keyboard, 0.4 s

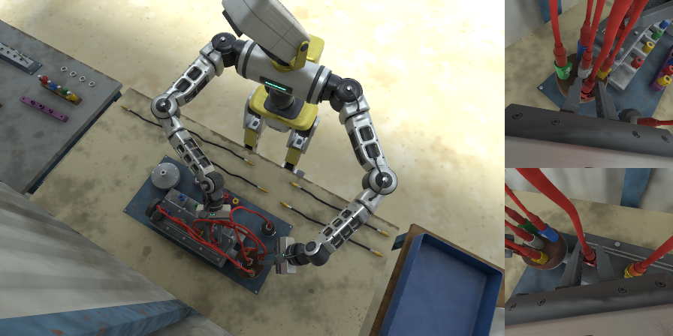R -124 1037 165, 0 65 -76, -100 0 0, 22. L 38 1048 105, -75 66 0, 0 0 100, 22. Base. Camera 1176, 0 92 38, 100 -1 0

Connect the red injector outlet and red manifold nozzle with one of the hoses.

R> r13 w13 i1 L> d13 r13
